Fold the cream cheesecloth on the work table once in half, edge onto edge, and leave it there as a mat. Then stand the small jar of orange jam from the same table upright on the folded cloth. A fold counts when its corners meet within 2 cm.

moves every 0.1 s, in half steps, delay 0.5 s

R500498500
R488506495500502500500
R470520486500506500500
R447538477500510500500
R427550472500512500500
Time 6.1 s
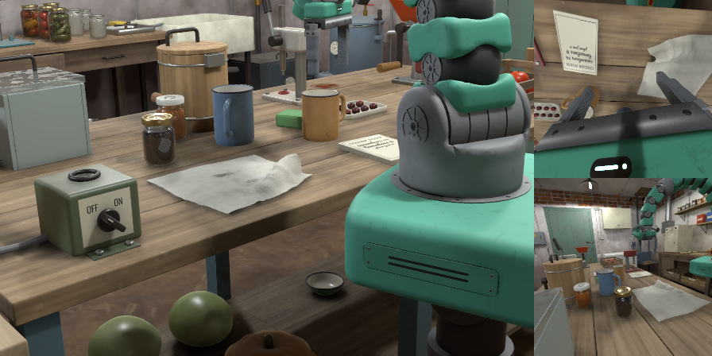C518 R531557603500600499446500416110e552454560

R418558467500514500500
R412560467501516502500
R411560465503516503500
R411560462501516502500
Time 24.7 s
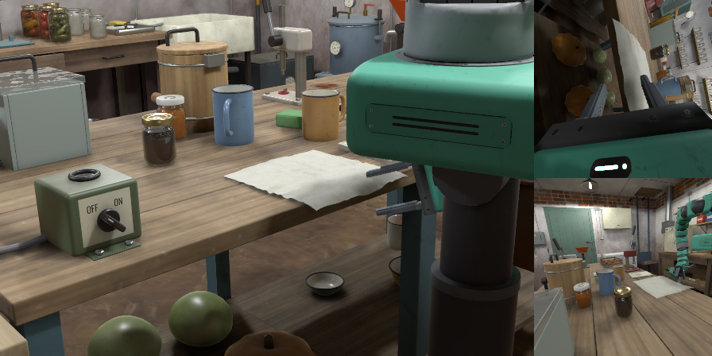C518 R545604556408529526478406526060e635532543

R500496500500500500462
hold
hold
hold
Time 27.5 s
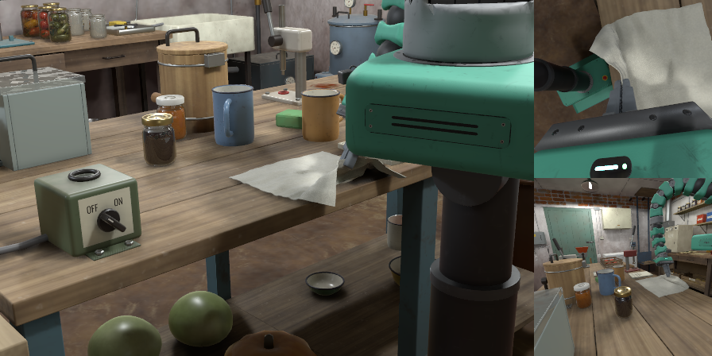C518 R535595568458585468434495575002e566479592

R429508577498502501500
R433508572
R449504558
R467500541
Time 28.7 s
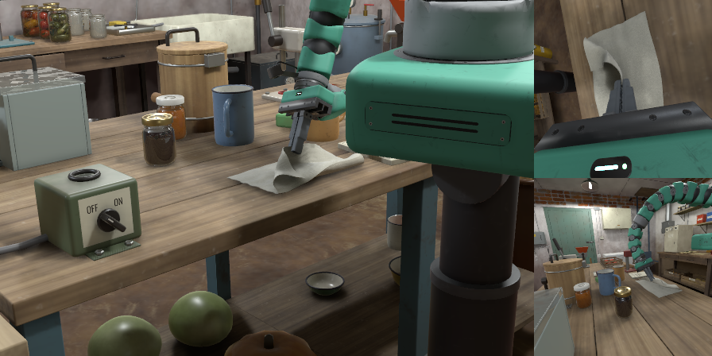C518 R513595591474582448437526573002e541487600

R480508529
R481514527
R485516520
R489514512
hold
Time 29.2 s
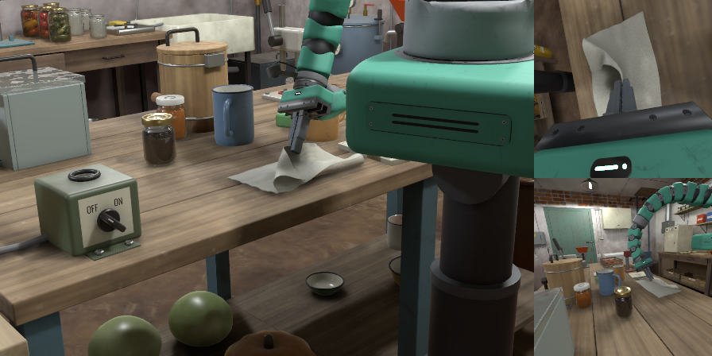C518 R512596594475582448437527573002e541489602

R498500504
hold
hold
hold
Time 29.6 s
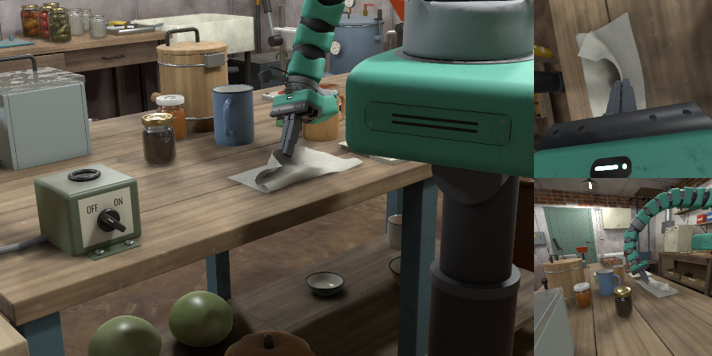C518 R509599598475581447437528572002e541493604

hold
hold
R502496499499502498514
hold
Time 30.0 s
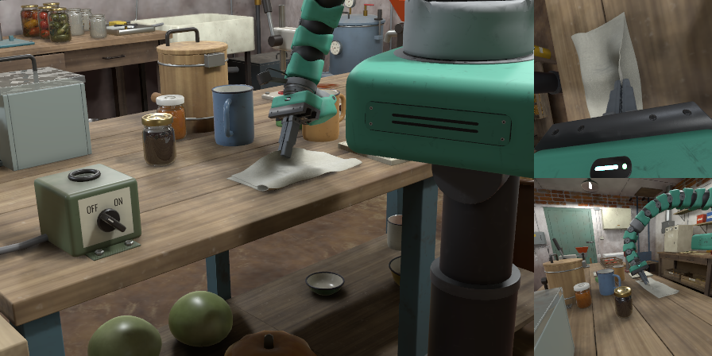C518 R508600599475581448437527573002e541495604

R500498500500500500500
R500498500501498502500
R498492501507500505500
R495484504513500510500
R492476506521500516500
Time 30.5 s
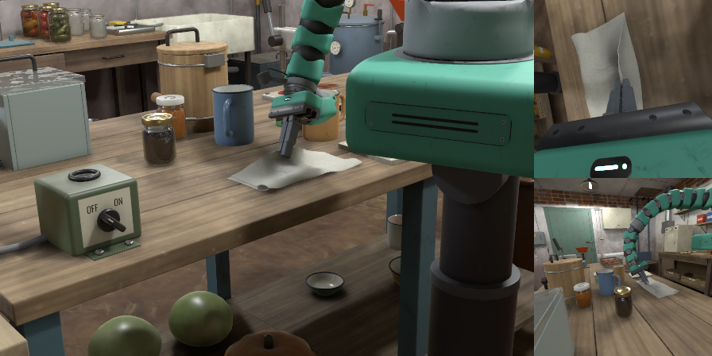C518 R508599599475581448438528573016e541495604

R492472506526500515500e492448465
R494462502530498501500e462434448
R498456501533498486540
R493452504533496480540
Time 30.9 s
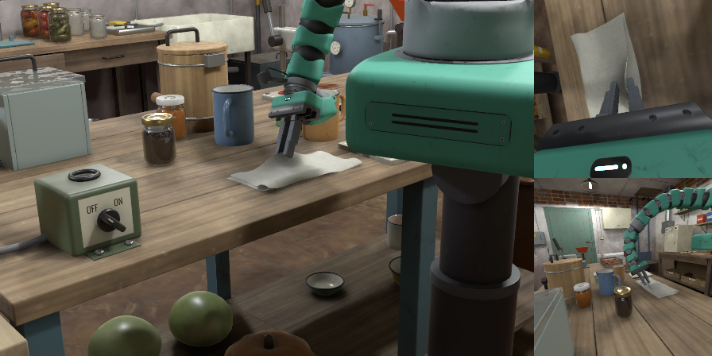C518 R508599599473582450437524574016e541492603

R485456507531494482540
R469456516531488484540
R448456522529478488540
R438460529528474490540
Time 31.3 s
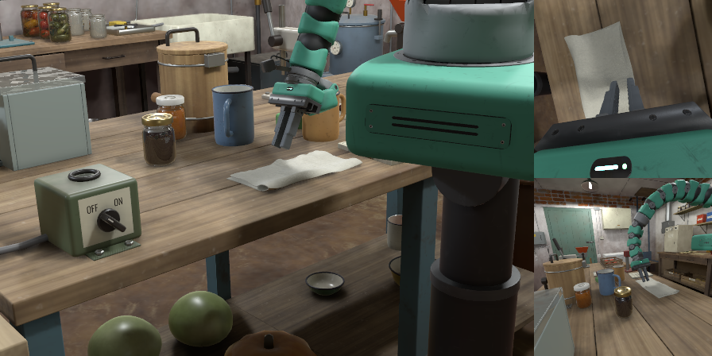C518 R506592601469589467436506576016e533478593

R436462533528474490538
R434460534529474491500
R436464535529474491500
R439470536528476493500
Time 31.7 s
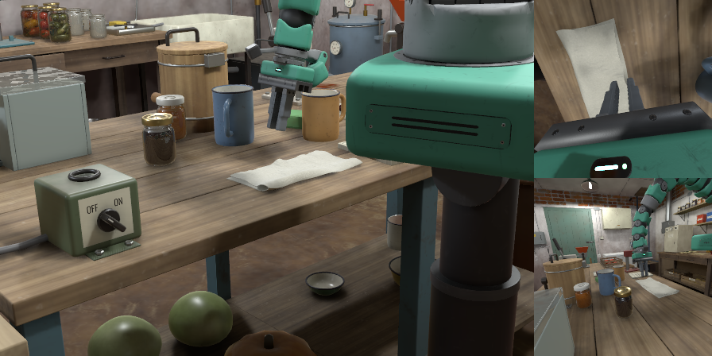C518 R503585603480597485433498574022e521468582

R435474541528474493500
R433478545528474490500e464508491
R427482553528474490500e467516504
R422488560525472489500
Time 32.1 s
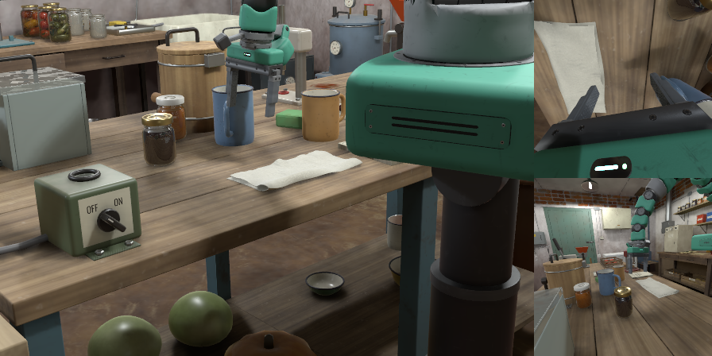C518 R490577610489599503419490558090e508464572

R425496566524472488500
R424500571524474488500
R425506573524474488500e460552539
R431506573524474488500e454554533
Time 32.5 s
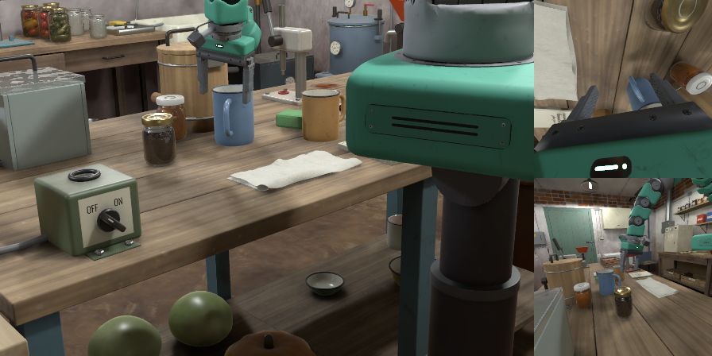C518 R475571620495597523408487537090e498465567

R435508565523476486500e462568526
R453506553518482490500
R467504538513488494500
R485500520507494496500
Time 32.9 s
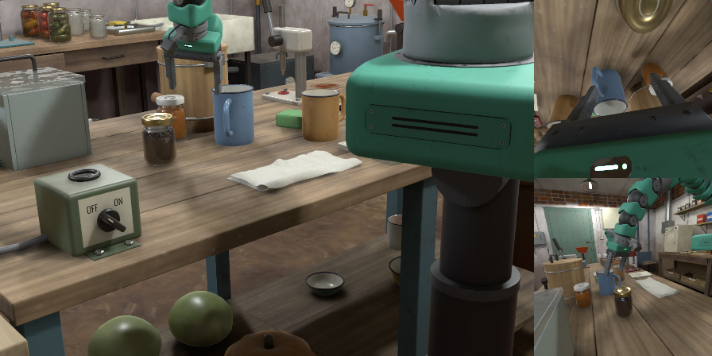C518 R458570634498592538402492516090e493475575

hold
hold
hold
hold
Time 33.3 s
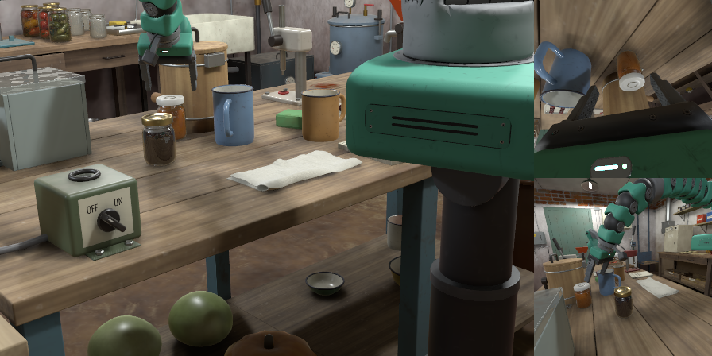C518 R445572646499587549400499499090e487487579

hold
R504498499
hold
hold
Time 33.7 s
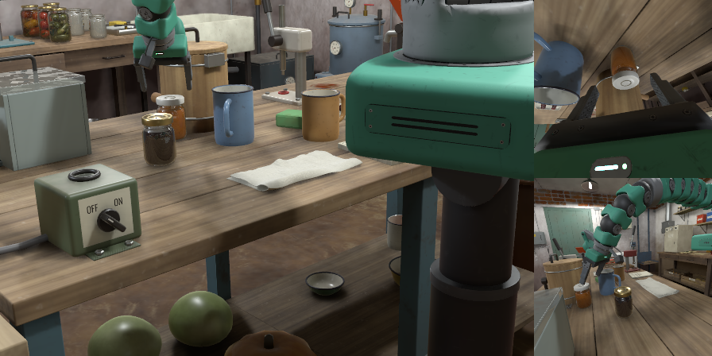C518 R444572648499586551400500497090e487489580

hold
R500516513500498500500
R500536528
R498552541501500502500
R498554544
